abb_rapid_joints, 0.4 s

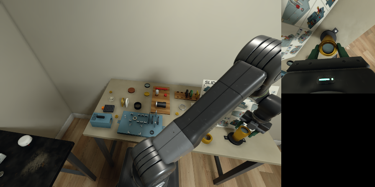R joints 53 54 73 1 53 168, 361 -497 102, 1 1 -100, -66 -76 -1, 59. Torso joints 526. Base. Camera -88 11 751, 70 12 -70, 17 -99 0
MoveAbsJ [52.6,53.6,73.0,0.8,53.2,167.9], vmax, fine, tool0;
g_MoveTo 58.6;
Set_torso [526.3];
Set_base [0.0,0.0,0.0];

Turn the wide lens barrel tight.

MoveAbsJ [52.6,53.6,72.9,0.8,53.5,163.0], vmax, fine, tool0;
g_MoveTo 73.6;
Set_base [0.0,-0.1,0.0];
